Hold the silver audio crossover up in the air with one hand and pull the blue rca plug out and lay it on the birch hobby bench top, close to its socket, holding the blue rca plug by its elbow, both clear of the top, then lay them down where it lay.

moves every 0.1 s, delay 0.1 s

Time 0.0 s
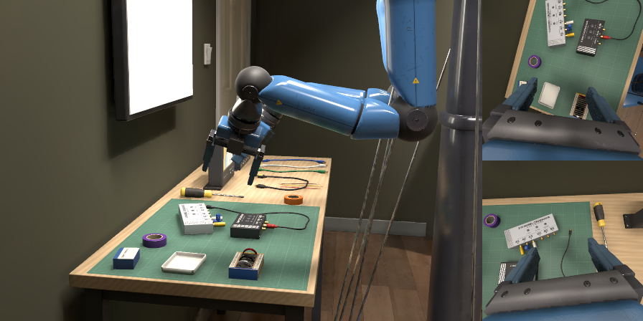C512 R499583657441580507502493600094e612537639 L496575566477588541596528495094e588538535

hold
R499500497500498499500 L500499502501500500500
R497500493500494497500 L501499504502500499500
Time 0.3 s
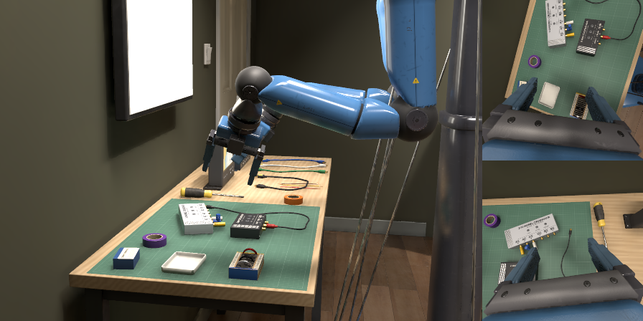C512 R499583657441580507502493600094e612537639 L496575566477588541596528495094e588538535

R495501488499489495500 L502498507503500498500
R494501484499485494500 L502498510505500498500
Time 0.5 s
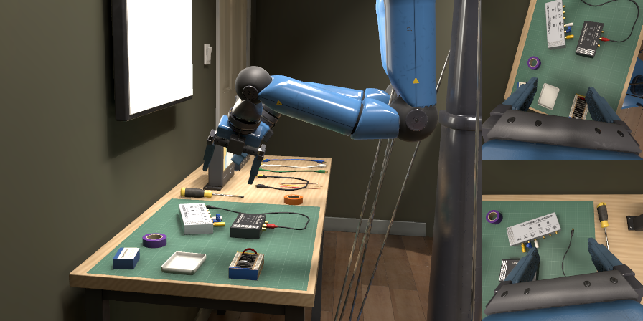C512 R498583655443582503496493600094e611537639 L497575567478588543596527496094e588538535

R494501482499483494500 L502497512506500498500
R493501480498481494500 L502497513506500497500
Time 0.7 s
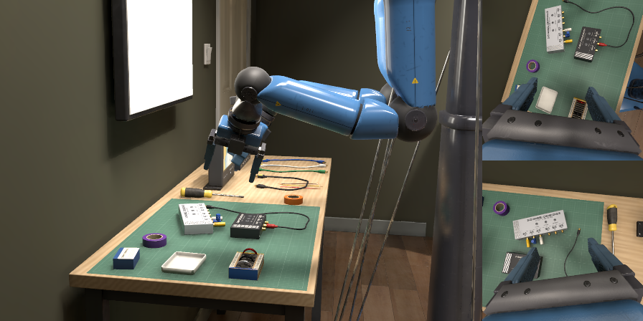C512 R497583652446584498487494599094e607538640 L497574569479586546597526496094e588538535

R492501479497480494500 L503497513506500497500
R493501479497480495500 L503497512506499497500
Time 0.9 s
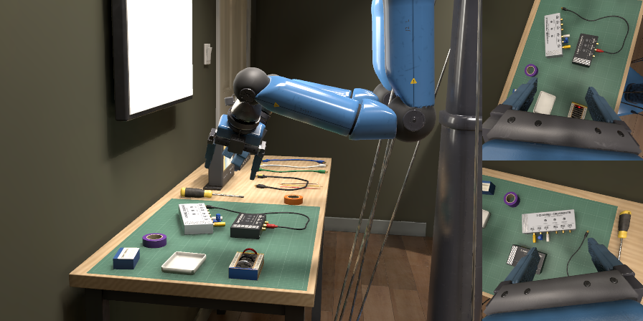C512 R495584647452587487469497595094e603538641 L497574573481584550597523498094e587538535

R493500479496480496500 L503497512506499497500
R493500479495479497500 L503496513506500497500
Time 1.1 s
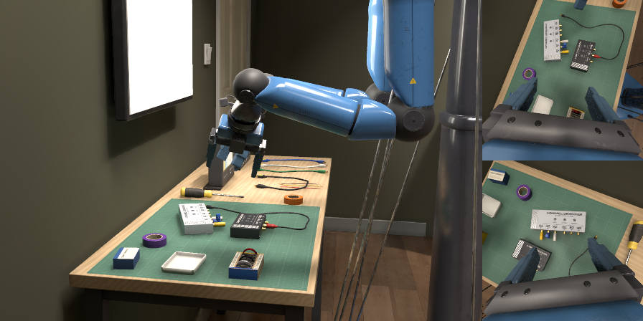C512 R493584642458588478454501589094e598539642 L498573575483582554598521500094e587538535

R493500480495479498500 L503496513507500497500
R493500480495480499500 L503497513507500497500
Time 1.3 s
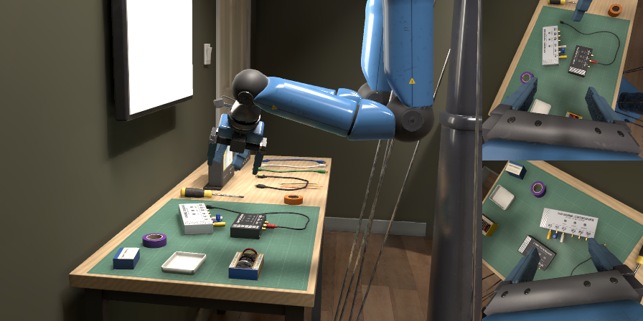C512 R491584638464588468440505580094e592539642 L499572578484580558598519500094e586538535

R493499480494480500500 L503497512506500497500
R493499480493479501500 L503497512506500496460
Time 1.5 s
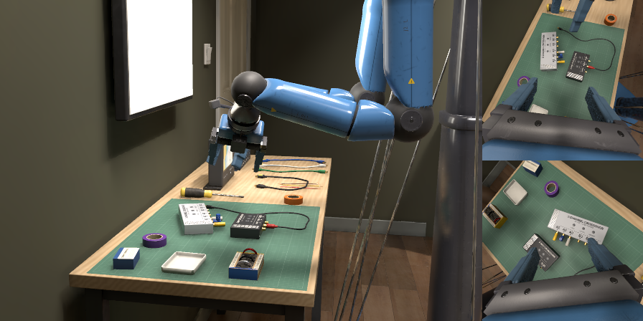C512 R490584633470587460429508570094e587538643 L499572581486577562599516502094e586538535

R493499480493479502500 L503497512506500496460
R493499480493479503500 L502496513506500496460
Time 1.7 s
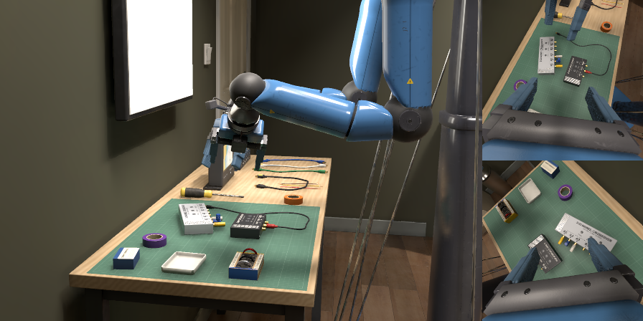C512 R488584629477584451418511557094e582538644 L500571584489575565599513502094e585538535

R493498480492480504500 L502496513506500496500
R493498480491481505500 L503497512506500496500
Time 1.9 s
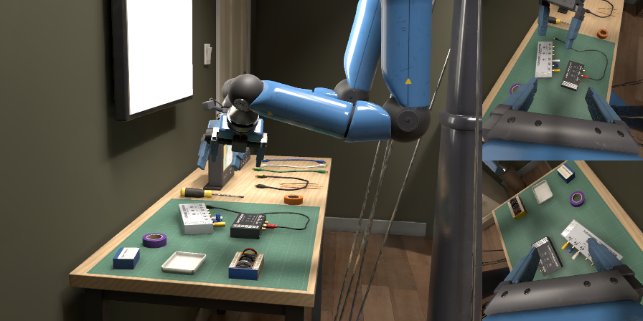C512 R487584624483580443410511542094e577537645 L500570587491572569599510503094e585538535

R493499480491481505500 L504497512506500496500
R493499480490481506500 L503496512505500496500
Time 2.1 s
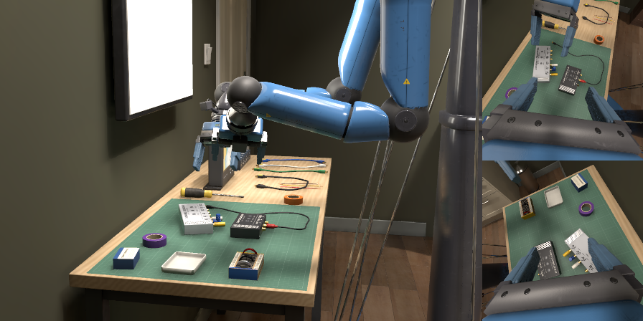C512 R485583619489576435404510527094e572536646 L501570589493569572600507503094e584538535

R494498482490483506500 L502496511505500497460
R495498486492486506500 L502497510505500497460
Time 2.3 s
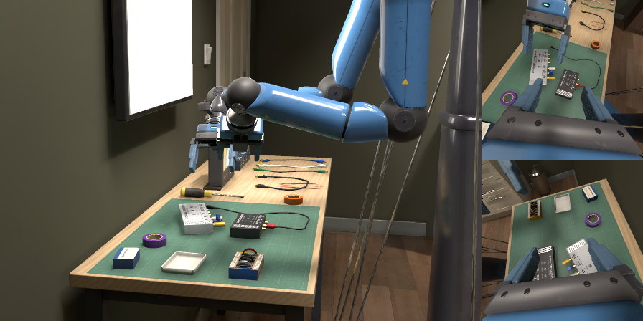C512 R484583615496570429401507513094e566534646 L502569592495567574600504503069e583538535

R496498489493489505500 L502498507504500498460
R497499491495492504500 L502498505502500498500
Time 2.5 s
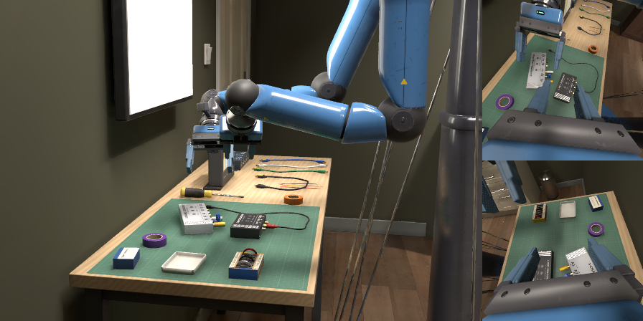C512 R482583612500566425400503502094e562533646 L502568594496564577600501504040e583538535

R498499495497495503500 L502499503501500499500
R500499498
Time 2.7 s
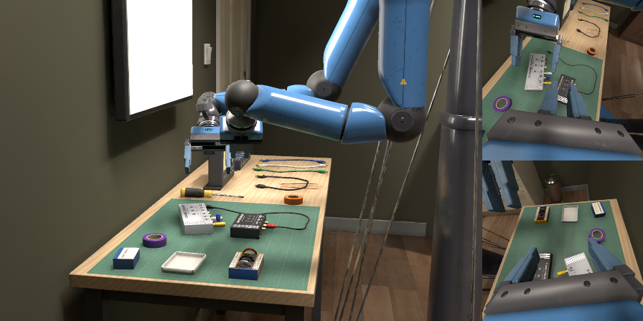C512 R482583610503563422400500497094e559532647 L502568595497563577600500504021e582538535

hold
hold
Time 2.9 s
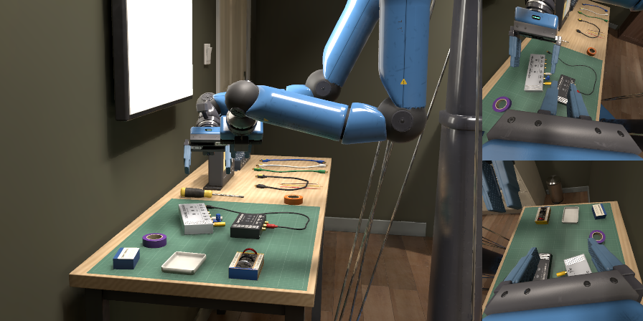C512 R482583610503563422400500496094e558531647 L503568595497563578600500504021e583538535

hold
R500503500 L500502500
R500509500e500509500 L500509500e500509500
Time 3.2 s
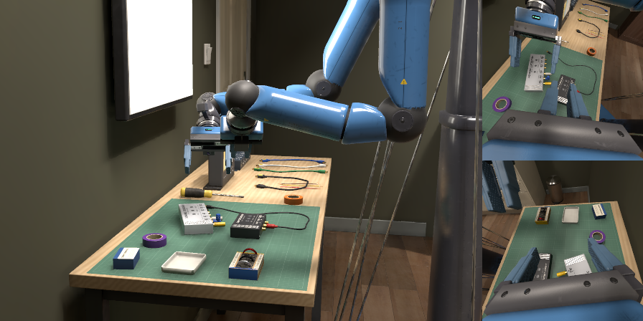C512 R482583610503563422400500496094e558531647 L503568595497563578600500504021e583538535

R500516500e500518500 L500517500e500518500
R500522500e499521500 L500522500e500522500
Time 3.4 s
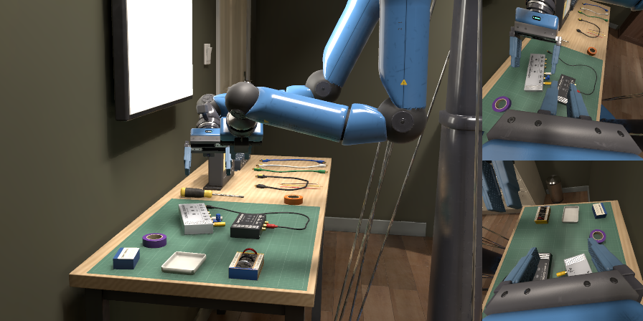C512 R482585610503563422400500496094e558533647 L503570595497563578600500504021e583540535

R499525500e498520500 L500524501e500520500
R500523500e499520500 L500523500e500520500
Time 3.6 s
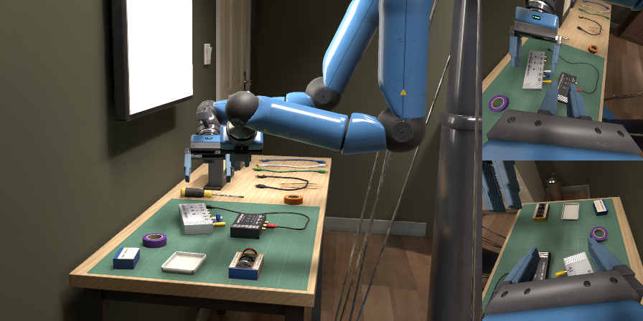C512 R482590610503563422400500496094e558537647 L503575595497563578600500504021e583545535

R500520500e500520500 L500521500e500520500
R500519500e500520500 L500520500e500520500
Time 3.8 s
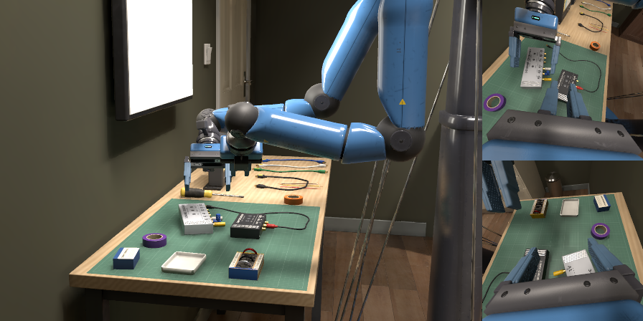C512 R482594610503563422400500496094e558542647 L503579595497563578600500504021e583549535

R500518500e500520500 L500517500e500520500
R501512500e502520500 L500511500e500519500
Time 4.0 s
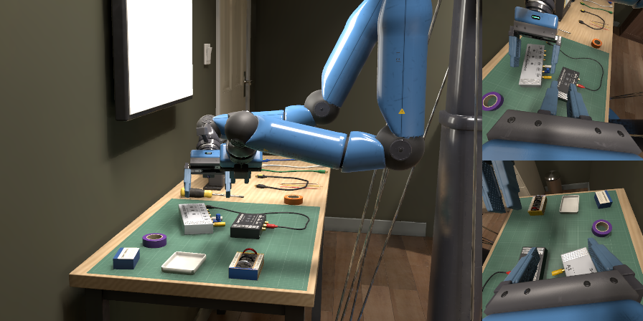C512 R482599610503563422400500496094e558546647 L503585595497563578600500504021e583553535

Re502511500
R500500500
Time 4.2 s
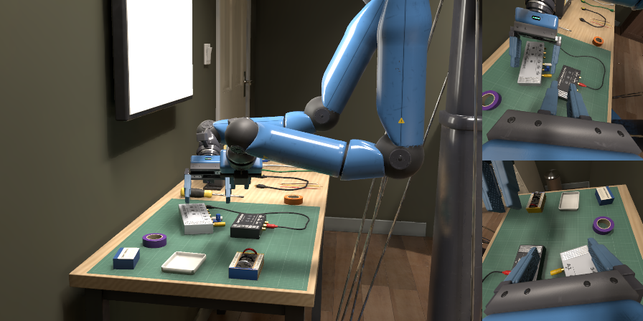C512 R482602610503563422400500496094e558551647 L502588595497563578600500504021e583558535

hold
hold
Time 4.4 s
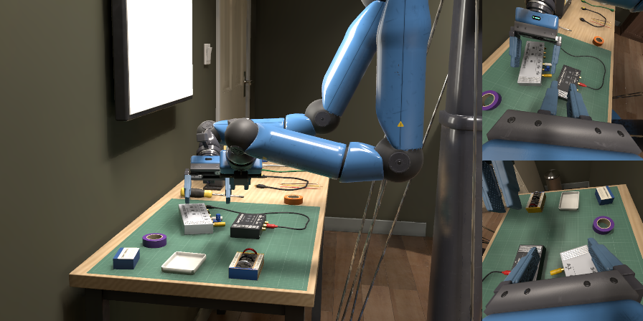C512 R482602610503563422400500496094e558551647 L502588595497563578600500504021e582558535

hold
B501498501
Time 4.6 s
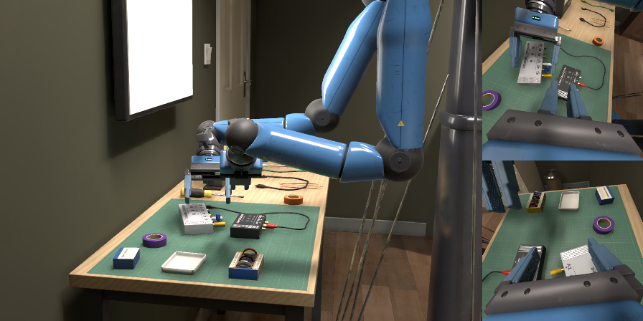C512 R482602610503563422400500496094e558551647 L503588595497563578600500504021e582558535

B503490505
R500500501 B507477512
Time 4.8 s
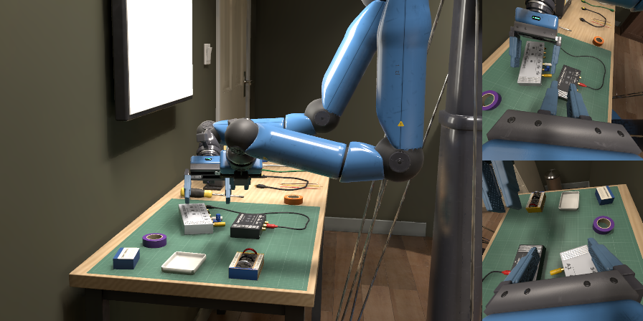C512 R482602610503563422400500496094e558551647 L502588596497563578600500504021e582558535

B511463520
B515453525
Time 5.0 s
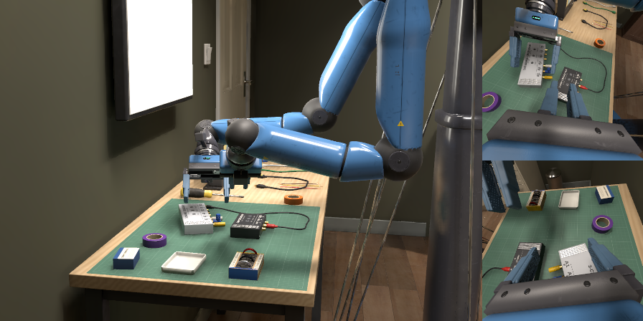C512 R480602613505563423400500493094e556551651 L502588598495563578600500506021e583558539

L499501505 B517448528
B518447529
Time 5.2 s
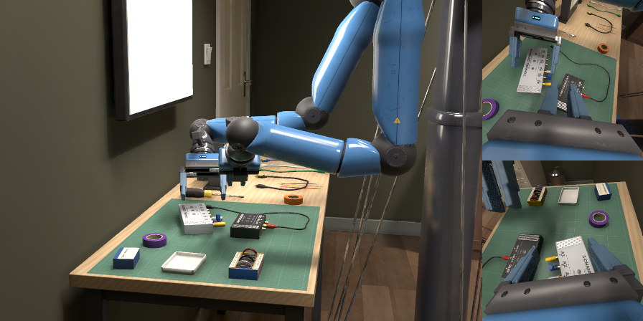C512 R478602620508563423401500489094e553551659 L499588607492563577599500510021e583558549

B516450527
B514458523
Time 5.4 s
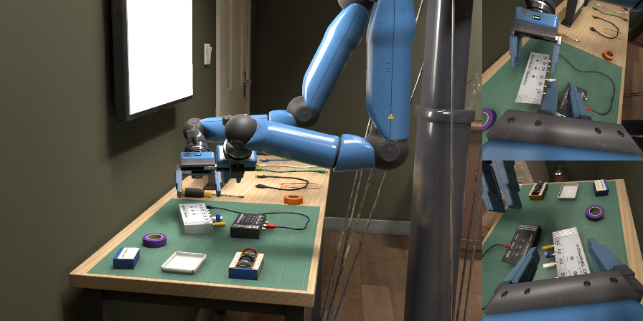C512 R474603628511562423401500485094e547551669 L496588615488563576599500515021e583558561

B510469518
B505482510
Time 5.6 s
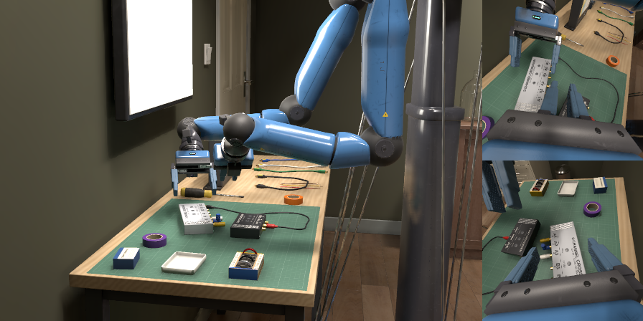C512 R471603632514562423402500482094e543551678 L494588621486563576598500518021e582558570

hold
hold
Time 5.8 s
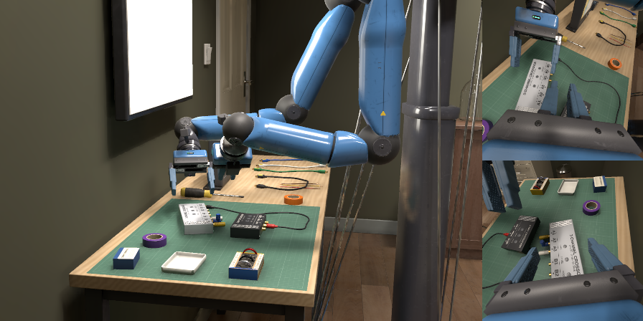C512 R470603634515562423402500481094e540551681 L493588623485563576598500519021e582558574

hold
hold
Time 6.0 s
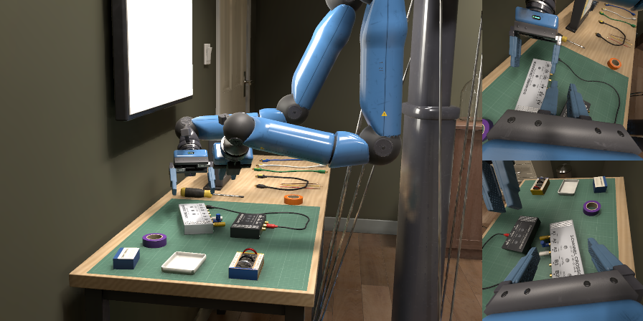C512 R471602633515563423402500481094e541551681 L494588622485563576598500519021e582558574

hold
hold
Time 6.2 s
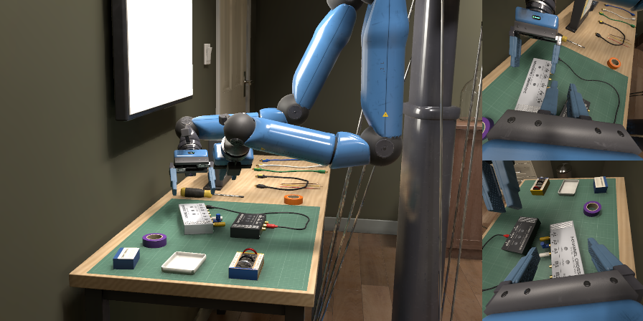C512 R471602633515563424402500481094e541551681 L494588621485563576598500519021e582558574

hold
hold
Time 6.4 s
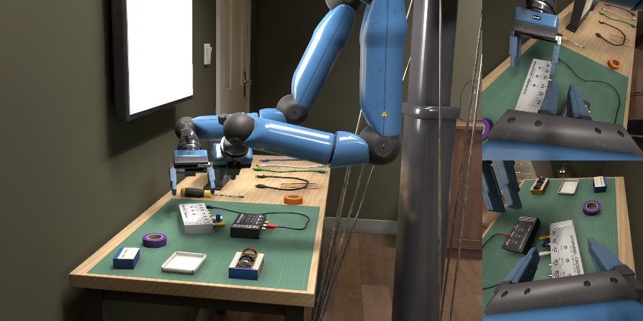C512 R471603633515563423402500481094e541551681 L493588622485563576598500519021e582558574

hold
hold
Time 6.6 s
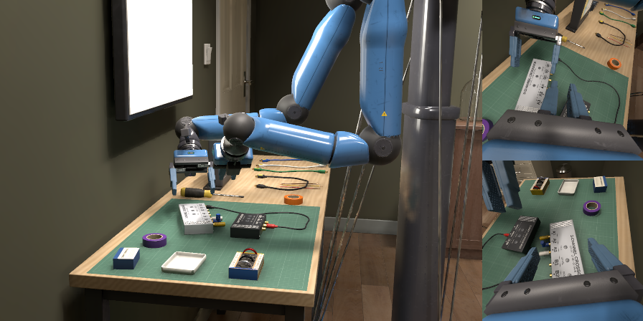C512 R471603634515563423402500481094e541551681 L494588622485563576598500519021e582558574

R501507498
R502515495
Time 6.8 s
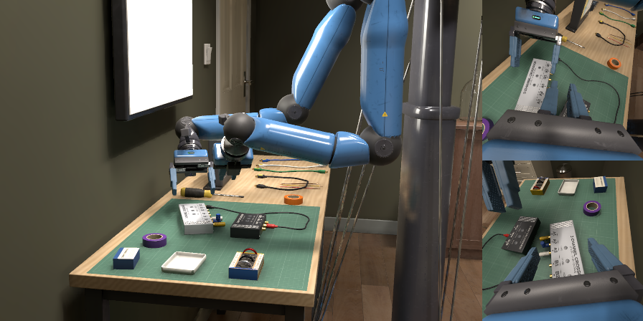C512 R471603633515563423402500481094e541551681 L494588622485563576598500519021e582558574

R502521492
R502524491500501500500
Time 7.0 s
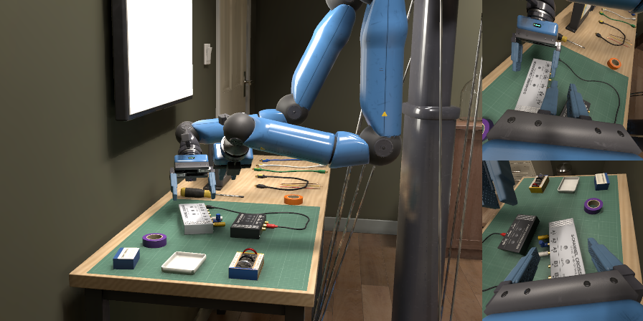C512 R471607632515562423402500481094e540551681 L494588622485563576598500519021e582558574

R502522491
R502517493
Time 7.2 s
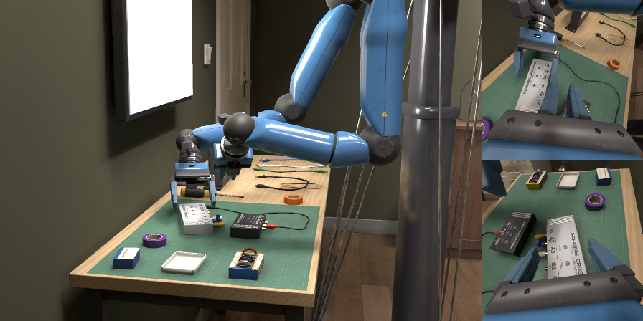C512 R472613630515562423402500481094e539551680 L494588622485563576598500519021e582558574

R501512496
R501508497
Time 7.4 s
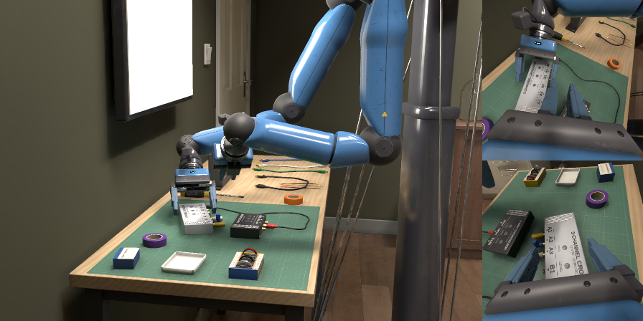C512 R472616628515562423402500481094e538550679 L494588622485563576598500519021e582558574

R500504499
hold
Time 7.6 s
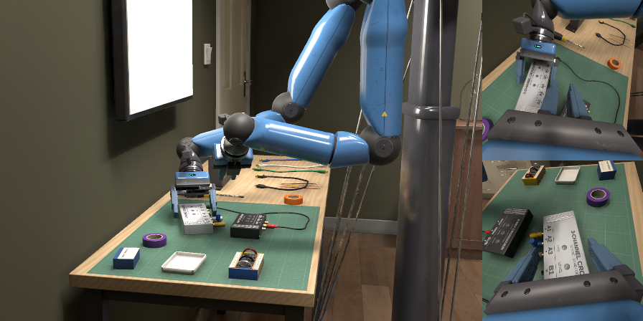C512 R472617628514562423402500481094e537550679 L494588622485563576598500519021e582558574

R500500500
R501500500500500500460
R501500500500500500460
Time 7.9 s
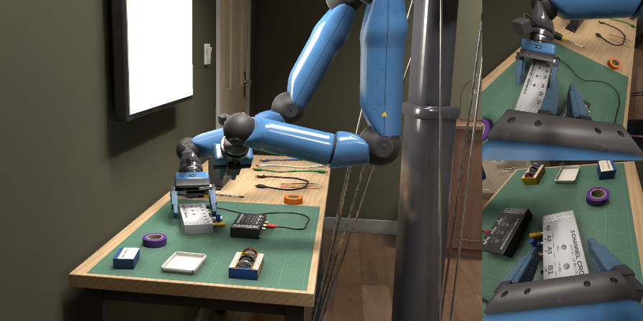C512 R472618628514562423402500482094e537549679 L494588622485563576598500519021e582558574

R500500500500500500460
R500500500500500500460
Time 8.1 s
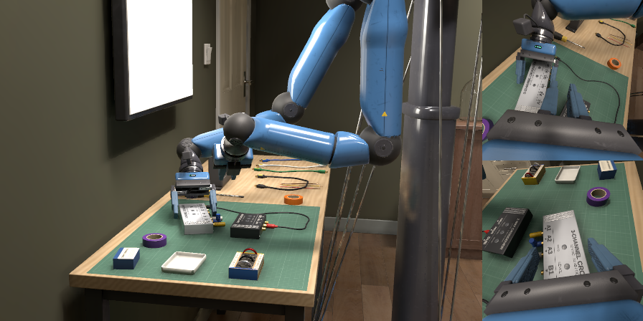C512 R472618628514562423402500481087e537550679 L494588622485563576598500519021e582558574

R500499500500500500460
R500499500500500500490
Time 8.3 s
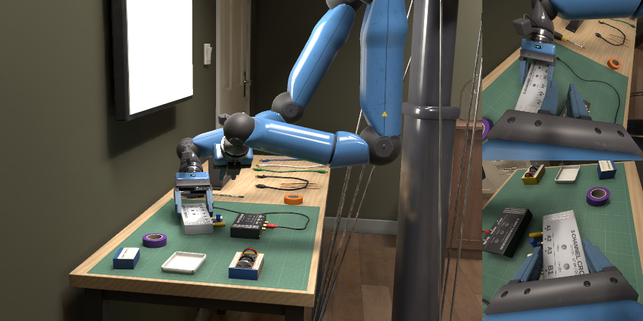C512 R472618628514562423402500482075e537549679 L494588622485563576598500519021e582558574

R500499500500500500490
R500495500500500500490
R500490500
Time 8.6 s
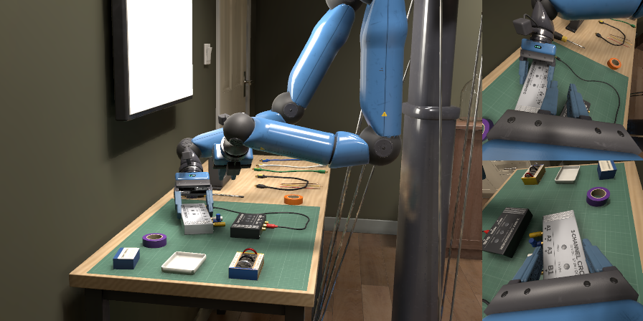C512 R472618628514562423402500482075e537550679 L493588622485563576598500519021e582558574

R500483500
R501477500
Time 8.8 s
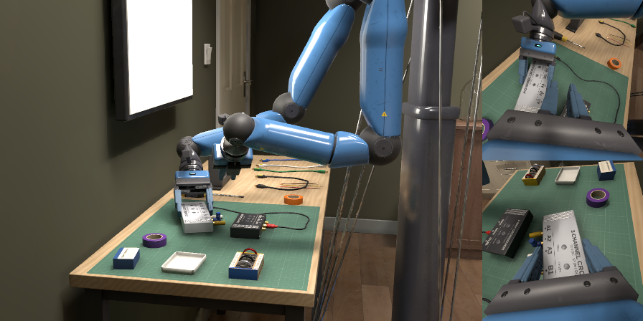C512 R472616628514563423402500482075e538550679 L493588622485563576598500519021e582558574

R504472501
R507470501
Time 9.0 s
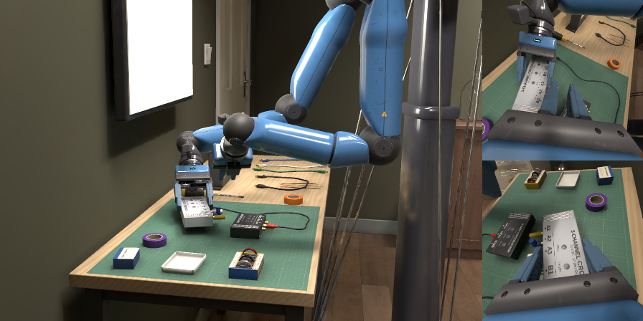C512 R472611628514563424402500482075e540551679 L493588622485563576598500519021e582558574

R508472501
R509476501
